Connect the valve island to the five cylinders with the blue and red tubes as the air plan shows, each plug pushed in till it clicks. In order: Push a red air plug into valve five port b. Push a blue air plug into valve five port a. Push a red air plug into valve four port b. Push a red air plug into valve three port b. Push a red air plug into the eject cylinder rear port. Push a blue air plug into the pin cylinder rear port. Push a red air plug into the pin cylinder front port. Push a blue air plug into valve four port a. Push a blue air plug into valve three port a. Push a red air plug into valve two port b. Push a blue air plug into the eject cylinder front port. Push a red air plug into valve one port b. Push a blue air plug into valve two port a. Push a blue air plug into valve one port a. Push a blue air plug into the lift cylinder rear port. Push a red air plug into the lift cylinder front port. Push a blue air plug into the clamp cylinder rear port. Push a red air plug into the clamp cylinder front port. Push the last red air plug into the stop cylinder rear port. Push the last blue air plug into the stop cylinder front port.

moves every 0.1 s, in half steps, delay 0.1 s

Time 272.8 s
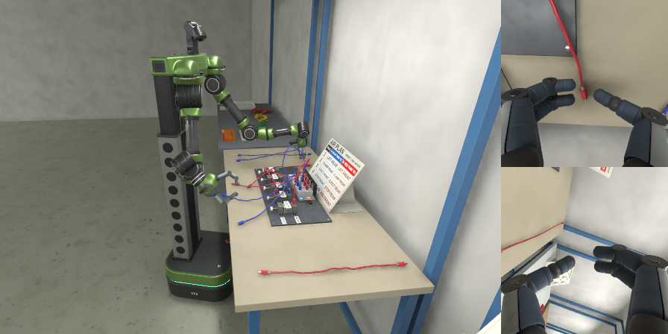C523 R490627495599516503514409540024t500479630i512520630m488520631e428646575 L586681710507600498494503600023t500521629i512480631m488480630e498633706

L501498492499502498500 B500499504
B500499502
L499500498
hold
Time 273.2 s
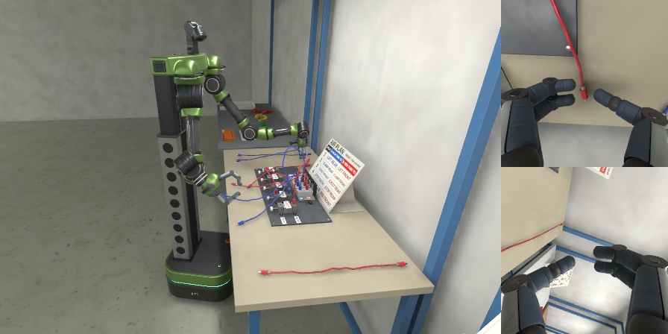C523 R492627496599516504514409540024t500479630i512520630m488520631e430646574 L586681710507600497494503600023t500521629i512480631m488480630e498632706

hold
hold
hold
L503498500500494500500
L510498499500486500500
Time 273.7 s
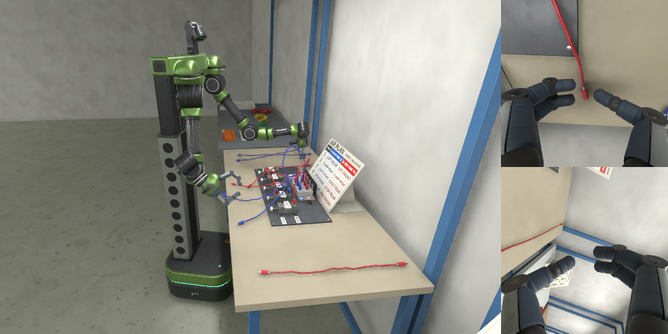C523 R492627496599516504514409540024t500479630i512520630m488520631e430646574 L586681710507600497494503600023t500521629i512480631m488480630e498632706

L516500497500478500500
L519500497500474500500
L519500497500474500500
L517498498500476500500
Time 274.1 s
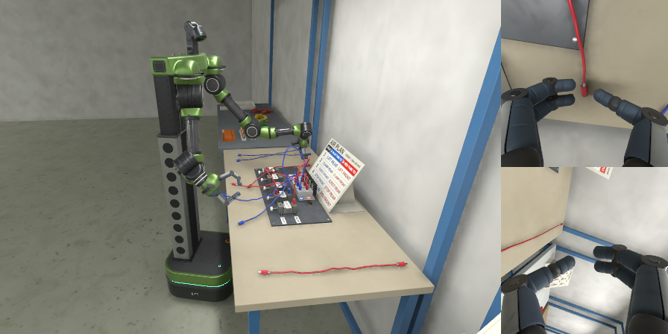C523 R492627496599516504514409540024t500479630i512520630m488520631e430646574 L589681709507600498481503598023t500521629i512480631m488480630e502629705

L514498498500482500500
L507498499500486500500
L503498500
hold
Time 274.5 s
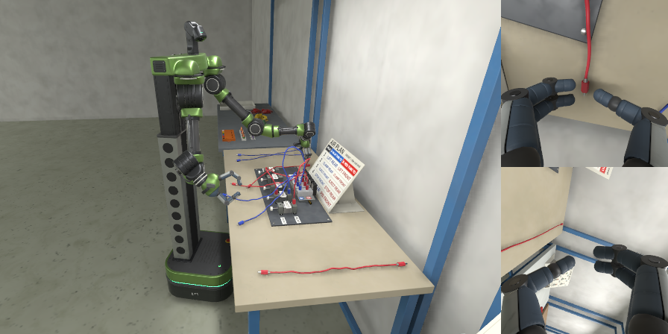C523 R492627496599516504514409540024t500479630i512520630m488520631e430646574 L592681708507600500470503595023t500521629i512480631m488480630e507624704

hold
hold
L500522503499500498500t500499500i500501500
L501546502499498498500t500497499i500503499m500502500
L500564503t500499500i500501500m500500501
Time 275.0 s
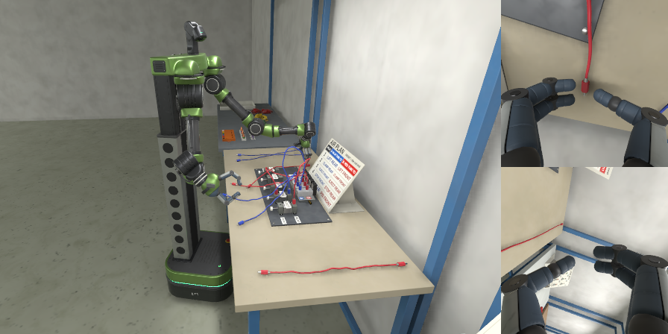C523 R492627496599516504514409540024t500479630i512520630m488520631e430646574 L592682708508600499469503595023t500521629i512480631m488480630e508624704

L500566503499496498500t500497499i500503499m500502500
L500560503t500498500i500502500m500503500
L498550501m500502500
L498532501t500498501i500503500m500503500
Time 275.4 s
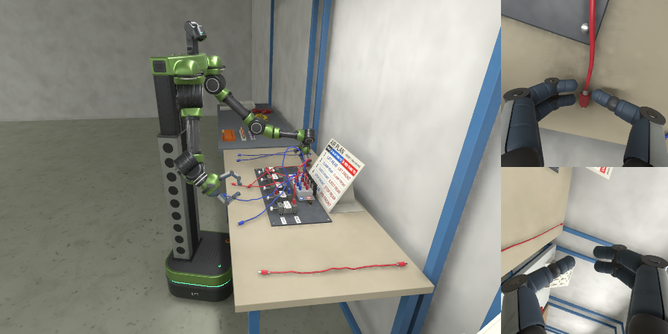C523 R492627496599516504514409540024t500479630i512520630m488520631e430646574 L592694709508600499467504594018t500518629i512483630m488482630e509622704

L497518503t500496501i500504500m500505500
Li500505500
Lt500496500i500504500m500505500
L497504500t500496501i500505500m500505500
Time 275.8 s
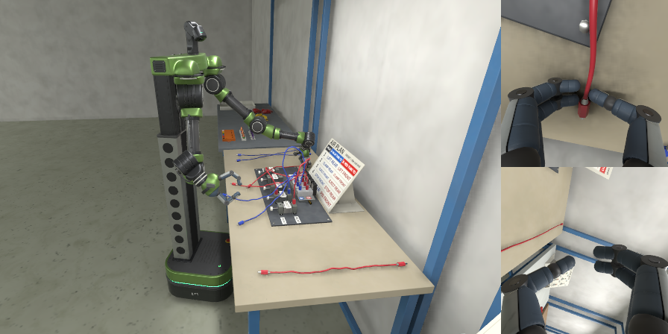C523 R491627496599516504514409540024t500479630i512520630m488520631e430646574 L593698709508600499467504594010t500514629i512487630m488487630e510621704

Lt500496501i500505500m500505500
Lt500497501i500505500m500502500
Li500505500m500499500
Lt500501500i500506499
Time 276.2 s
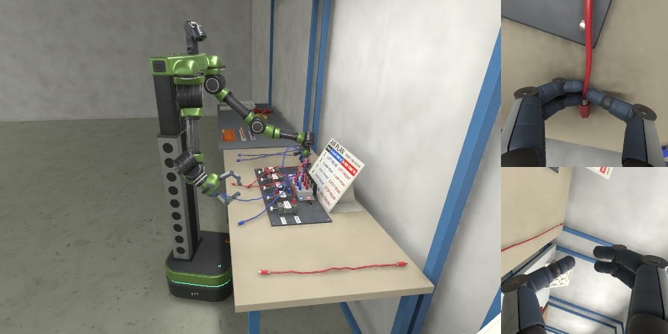C523 R492627496599516504514409540024t500479630i512520630m488520631e430646574 L593698709508600499467504594003t500511629i512491631m488490631e510621704

Li500506499
L497494503t500497498i500502498m500504498
L497480503t500494497i500503497m500506497
L497458503t500492496i500504496m500506497
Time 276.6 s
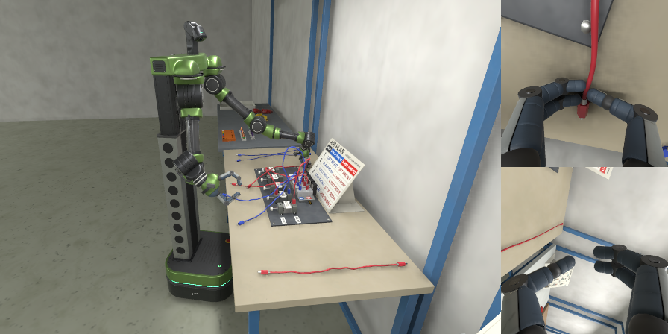C523 R492627496599516504514409540024t500479630i512520630m488520631e430646574 L593697708508600499467504594004t500512629i512493631m488489631e510621704

L497442503t500495498i500503498m500503499
L496452501t500496498m500502499
hold
hold
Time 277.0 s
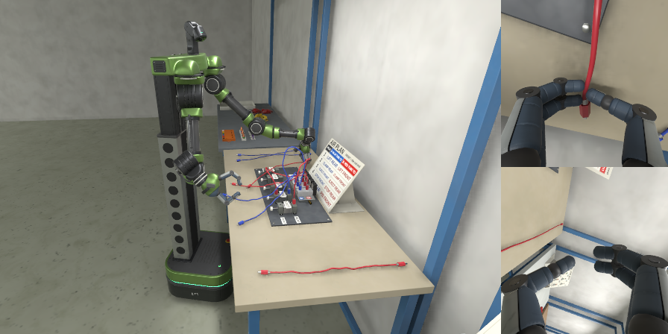C523 R492627496599516504514409540024t500479630i512520630m488520631e430646574 L592690709508600499467504594002t500511629i512492631m488491630e508623704

hold
hold
hold
L501484502490498495500i500504498m500503499
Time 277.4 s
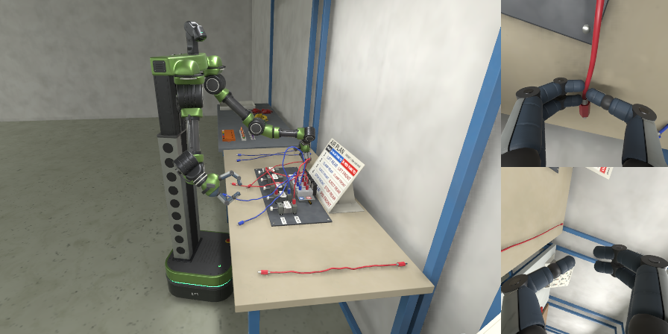C523 R492627496599516504514409540024t500479630i512520630m488520631e430646574 L592689708508600499467504594002t500511629i512492631m488490630e508623704

L504470499481496490500t500495498
L505456496470494486500
L505448493464492483500
L504442489460492481500t500497498
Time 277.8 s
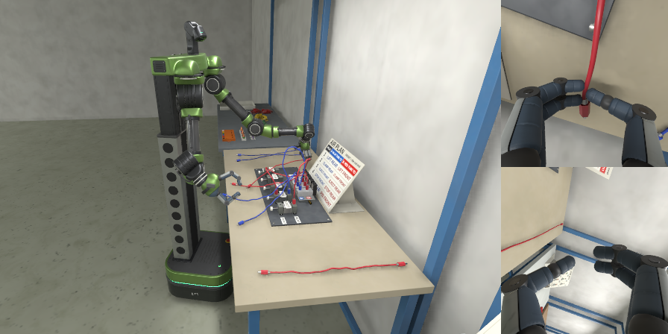C523 R492627496599516504514409540024t500479630i512520630m488520631e430646574 L593685708513599489466514593002t500510629i512492631m488490631e506626707

L503442485459492480500
L500444476459492480500
L499446469459492480500t500496498
L499446459457492481500
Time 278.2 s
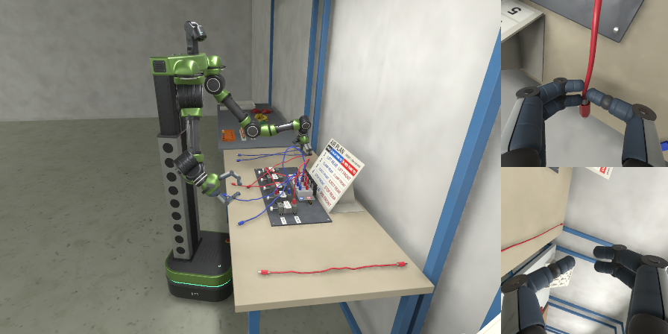C523 R492627496599516504514409540024t500479630i512520630m488520631e430646574 L594675704526591467464540584002t500511629i512492631m488491631e501630711

L496448453459492483500
L493446446457490484500
L487446440457490487500
L482444433457490490500m500503498
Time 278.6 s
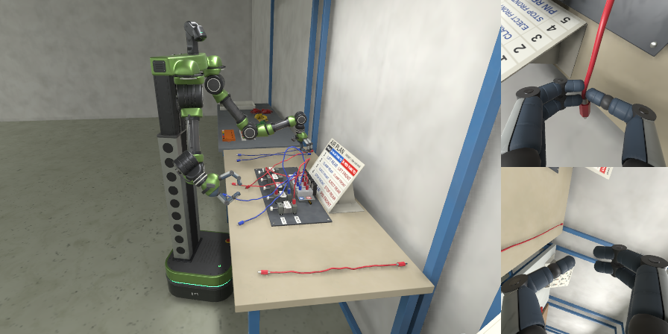C523 R492627496599516504514409540024t500479630i512520630m488520631e430646574 L594665695538576448466564569002t500511629i512492631m488491631e496634713

L478446429457490493500t500495497m500504498
L473444423455490494500t500496498m500503499
L469442421455488497500
L463436421453490501500
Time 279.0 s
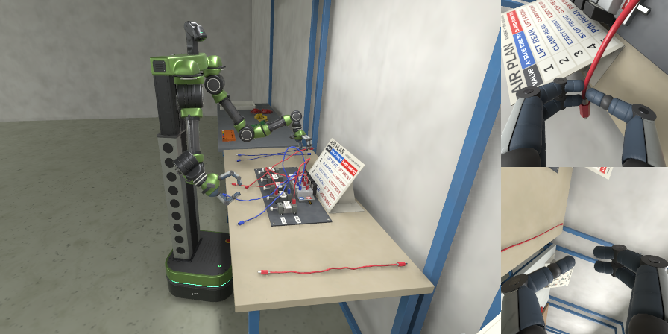C523 R492627496599516504514409540024t500479630i512520630m488520631e430646574 L591655682546558433466581547002t500511629i512492631m488491631e491638713

L460432423454490505500
L456430424454492508500i500503498
L453426427455492509500
L448420431455494512500
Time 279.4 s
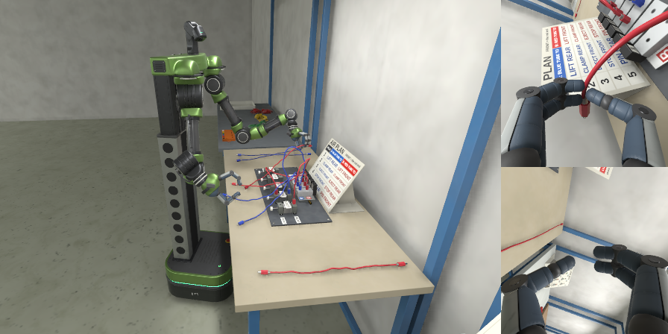C523 R492627496599516504514409540024t500479630i512520630m488520631e430646574 L585642667550539423462590520002t500511629i512492631m488491631e485641711

L445416434458496515500
L441412437458498518500
L438408443459500520500
L434404448460502521500
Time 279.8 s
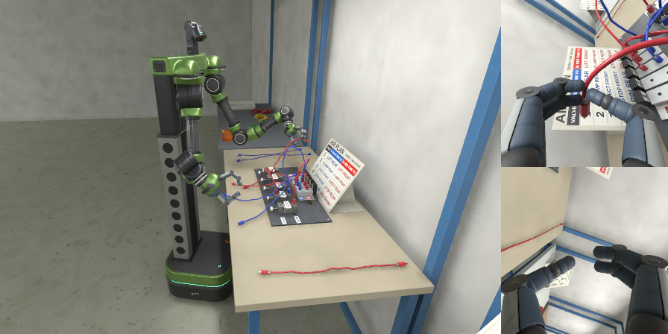C523 R492627496599516504514409540024t500479630i512520630m488520631e430646574 L576628654551522417453588495002t500511629i512492631m488491631e481643709

L431402454461504523500
L428402462463506527500
L426400469465508527500
L421400476468512527500
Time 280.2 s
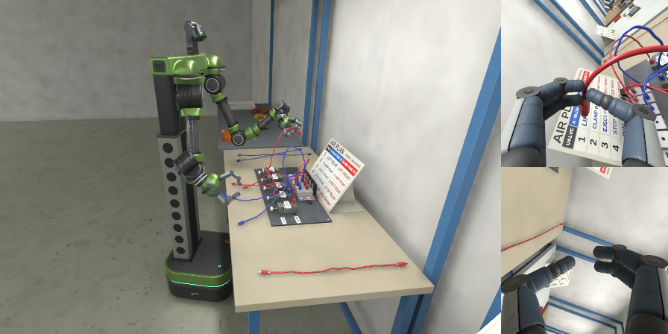C523 R492627496599516504514409540024t500479630i512520630m488520631e430646574 L564610645548509413441577476002t500511629i512492631m488491631e479643708

L419400483471514528500
L416402488471518528500
L413404493474522528500
L409406502478526527500
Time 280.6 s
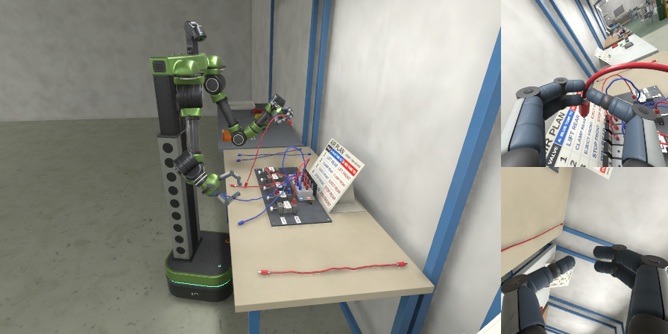C523 R492627496599516504514409540024t500479630i512520630m488520631e430646574 L549592641540500409427560468002t500511629i512492631m488490631e480643707

L406410507481528524500m500503498
L404416514484530522500
L399422521487534519500
L396428526489538515500
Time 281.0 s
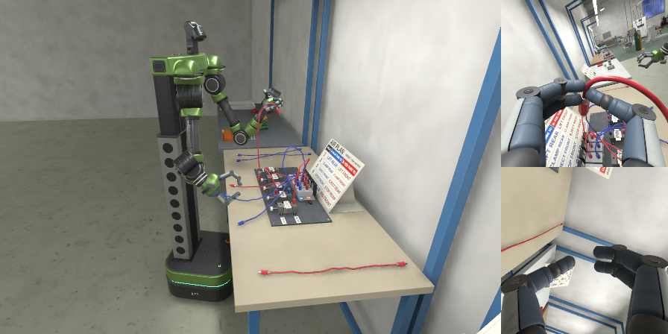C523 R492627496599516504514409540024t500479630i512520630m488520631e430646574 L532576641526495404414543475002t500510629i512493630m488490631e484641707

L393436532490540513500i500503499
L391446539489540509500t500495498i500504499m500504498
L387458547490542506500t500495497i500504498
L391476557486540502500t500494497i500504498m500505497
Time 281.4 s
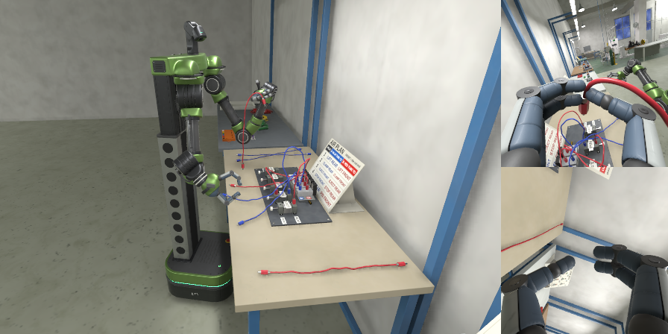C523 R492627496599516504514409540024t500479630i512520630m488520631e430646574 L513564646504491401406534493002t500510629i512493630m488490631e487639708

L400492562484536500500t500494496i500505498
L433498547487526500500t500493496m500506497
L467500526i500505497m500506497
Lt500492495i500506497
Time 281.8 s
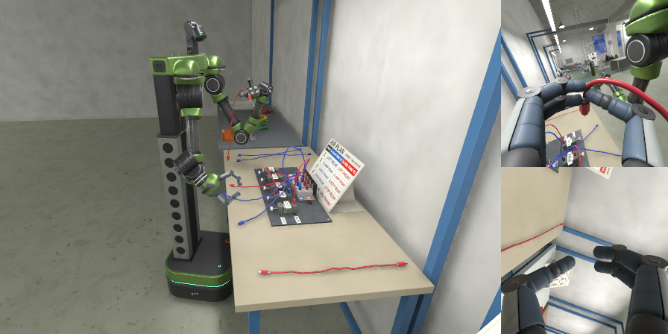C523 R492627496599516504514409540024t500479630i512520630m488520631e430646574 L495561655483483403406533511001t500510629i512493630m488491631e483642710

hold
Lt500491494m500507496
Li500507496
L496522511497494503500t500490494
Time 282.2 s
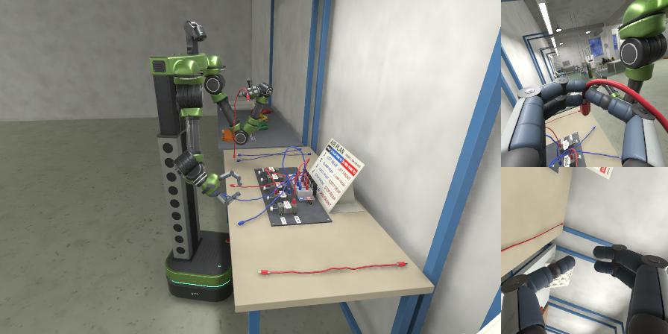C523 R492627496599516504514409540024t500479630i512520630m488520631e430646574 L494561656480482404407533513000t500510629i512493630m488491631e482642711

L495560522491486505500m500507496
L507592515491476511500
L525606495496470514500
L543608473503466516500
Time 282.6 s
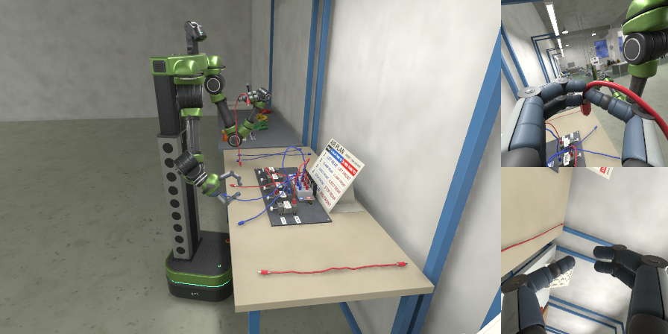C523 R492627496599516504514409540024t500479630i512520630m488520631e430646574 L495570658488477403405531504000t500509629i512493630m488492630e468647713

L555606466507468515500
L568602468510470512500
L577598473511472509500
L581594478511472509500i500508496
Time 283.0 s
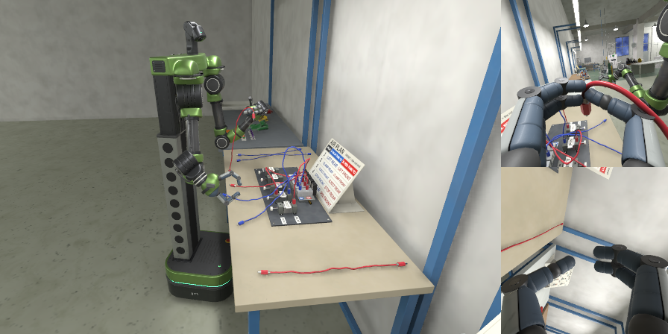C523 R492627496599516504514409540024t500479630i512520630m488520631e430646574 L505589652509479403403522486000t500509629i512493630m488492630e450651713

L584592481508474509500
L587588481507474508500m500507496
L588588480507476508500
L591586480507476505500
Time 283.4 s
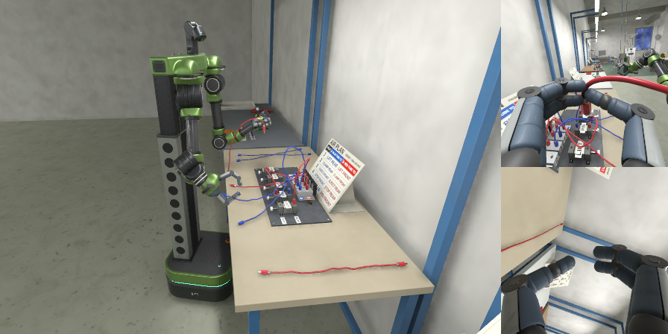C523 R492627496599516504514409540024t500479630i512520630m488520631e430646574 L520606648525485405406518472000t500509629i512493630m488492630e446651713

L594584480507474505500
L594582480507474505500
L594582480507474505500
L594582480507474505500
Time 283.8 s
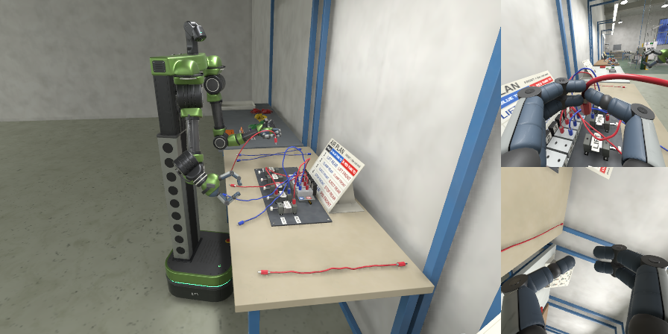C523 R492627496599516504514409540024t500479630i512520630m488520631e430646574 L537622644540489409410516459000t500509629i512494630m488492630e449651712

L594582477507474505500
L593582476508474506500
L594580474508474506500
L589584471507474508500
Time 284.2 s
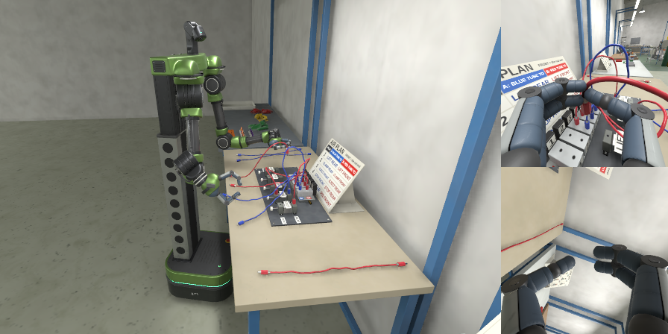C523 R492627496599516504514409540024t500479630i512520630m488520631e430646574 L555637640553494416417516446000t500509629i512494630m488492630e455650711

L583588471508472509500m500507496
L566586472508474509500
L547578478508476509500
L528562484507482508500
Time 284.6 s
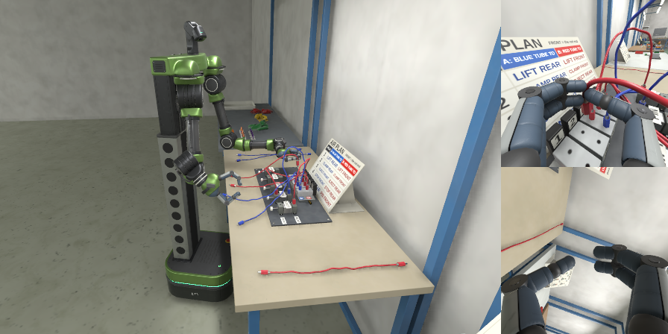C523 R492627496599516504514409540024t500479630i512520630m488520631e430646574 L570654634566501425426515435000t500508629i512494630m488492630e462649708

L518546490505488506500
L510528494503492503500
L506514498
L503506500
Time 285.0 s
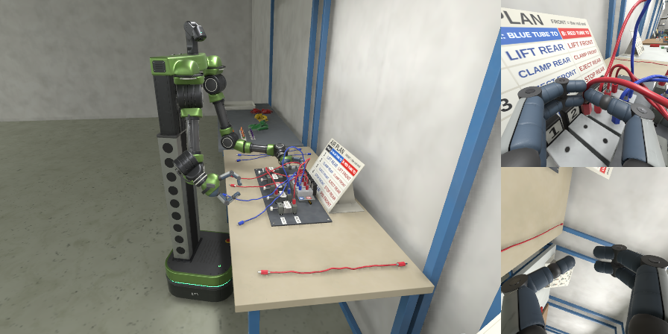C523 R492627496599516504514409540024t500479630i512520630m488520631e430646574 L574664632572505431431514429000t500508629i512494630m488492630e463649707

hold
hold
hold
L497508503514498507500
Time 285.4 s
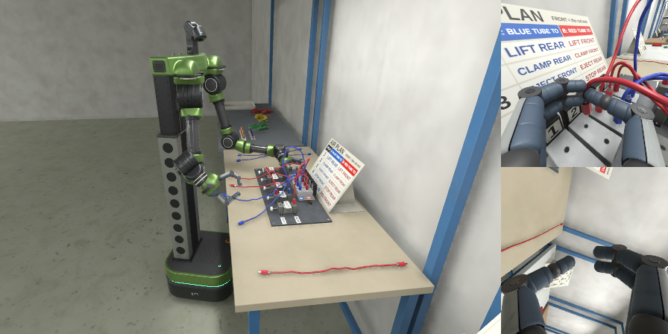C523 R492627496599516504514409540024t500479630i512520630m488520631e430646574 L575665631573505431431514429000t500508629i512494630m488492630e464648707

L497518505525498513500
L498518507520498511500
L497514505511500506500
L498510504
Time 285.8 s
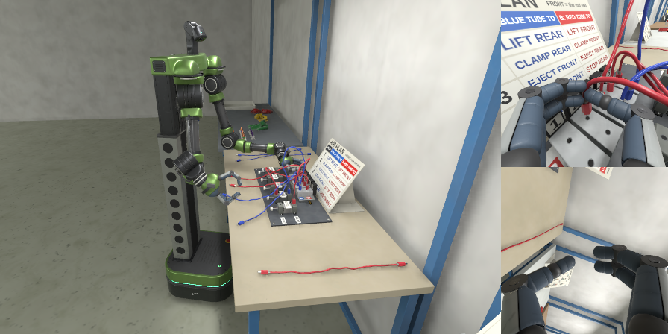C523 R492627496599516504514409540024t500479630i512520630m488520631e430646574 L574668632573517433431518430000t500508629i512494630m488492630e463649707

L498512501
L498512501
L498512501
hold
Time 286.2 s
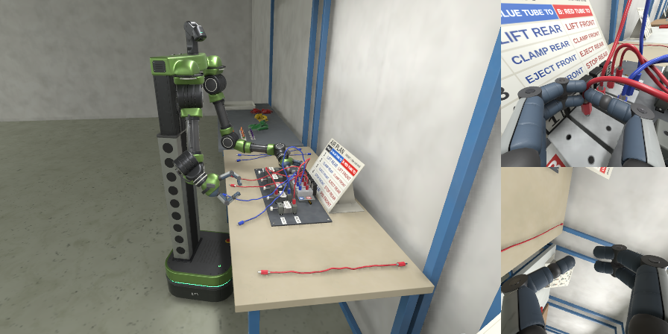C523 R492627496599516504514409540024t500479630i512520630m488520631e430646574 L574670632572518433431518430000t500508629i512494630m488492630e464648707

hold
hold
hold
L497510503
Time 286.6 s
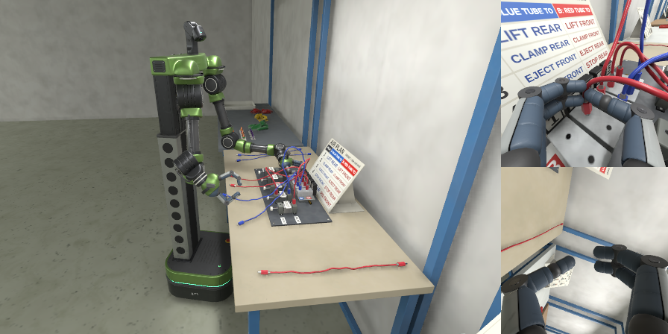C523 R492627496599516504514409540024t500479630i512520630m488520631e430646574 L574671632572518433431519430000t500508628i512494630m488492630e464648707

L497516503
L497522503
L498522501
L497526503
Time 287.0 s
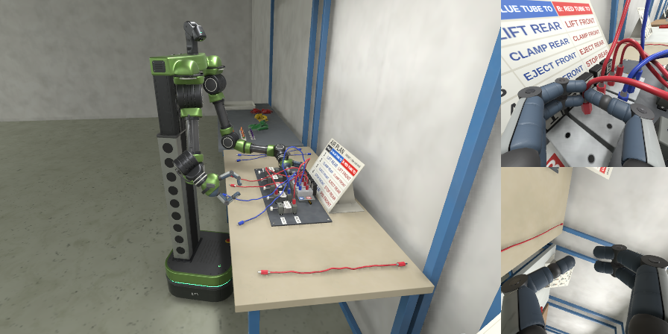C523 R491627496599516504514409540024t500479630i512520630m488520631e430646574 L574672632572517433431519430000t500508628i512494630m488492630e464648707

L497528503
L497522503
hold
L495512504
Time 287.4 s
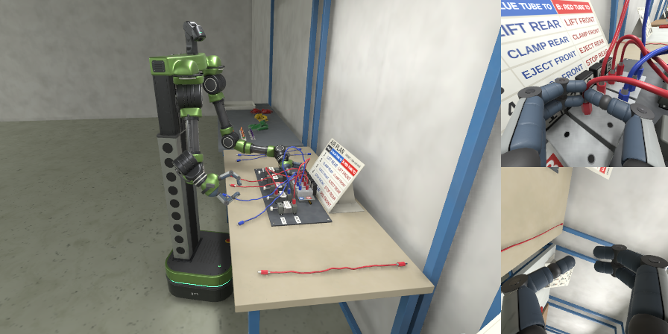C523 R491627496599516504513409540024t500479630i512520630m488520631e430646574 L575673632573517433431519430000t500508628i512494630m488492630e465648706

L495502504
L497496503
L497490503
hold
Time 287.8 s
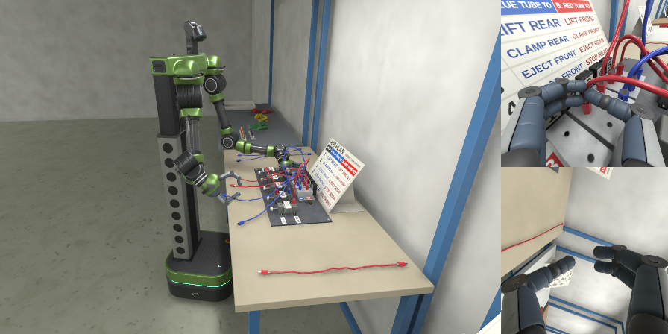C523 R492628496599517504514409540024t500479630i512520630m488520631e430646574 L575673632572518433431519430000t500508628i512494630m488492630e464648707

Lt500493495i500506496m500506497
Lt500494496i500506497m500505497
Lt500493496m500506497
Lt500492494i500507496
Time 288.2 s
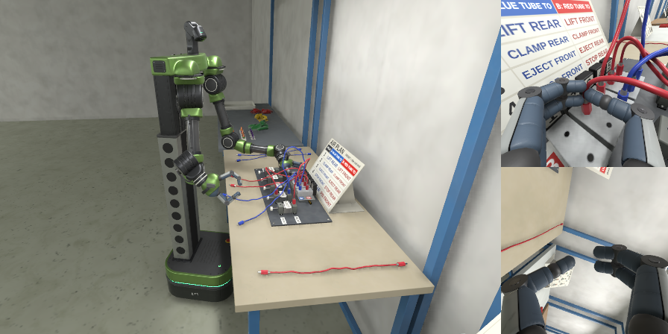C523 R492627496599516504514409540024t500479630i512520630m488520631e430646574 L574673632572518433431518430000t500508629i512494630m488492630e464649707

Lt500491494m500507496
hold
hold
hold
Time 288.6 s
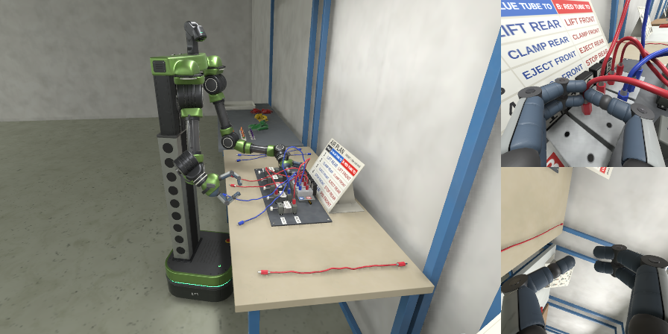C523 R492627496599516504514409540024t500479630i512520630m488520631e430646574 L574673632572518433431518430000t500508628i512494630m488493630e464648707

hold
L495496504t500492495m500506497
L492496507t500498497i500500498m500500498
L489496509501498502500t500506500i500493500m500494500
L488496510t500509501i500490501m500491501
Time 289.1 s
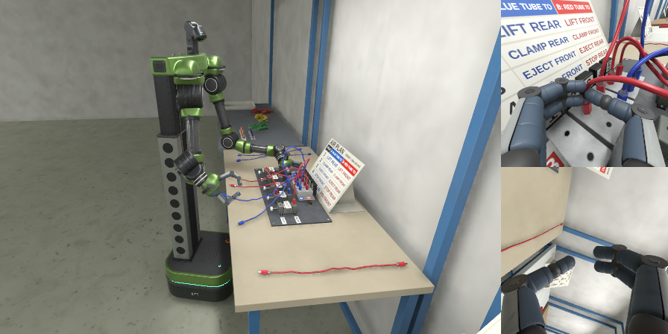C523 R492627496599516504514409540024t500479630i512520630m488520631e430646574 L574673632572518433431518430000t500509628i512493630m488492630e464649707

L482494516t500509501i500490500
L476496524t500505501i500495501m500496501
L475492535507500508500t500505500i500495500m500495500
L476488542513500515500t500503500
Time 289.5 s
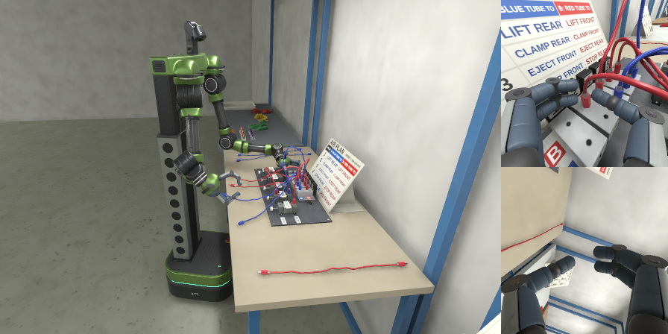C523 R492627496599516504514409540024t500479630i512520630m488520631e430646574 L571671635573519434431518430017t500518629i512483631m488484631e460649708

L480482544520500523500m500496500
L483474538523500527500
L488468532528500529500
L492464528529500531500
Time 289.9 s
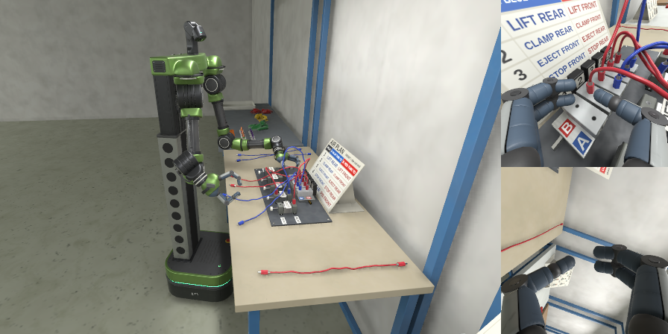C523 R492627496599516504514409540024t500479630i512520630m488520631e430646574 L567668642569537437429517432023t500521629i512481631m488480631e457650710

L494458524529500531500
L496452520529500533500
L496446514529500533500
L494442511529500531500
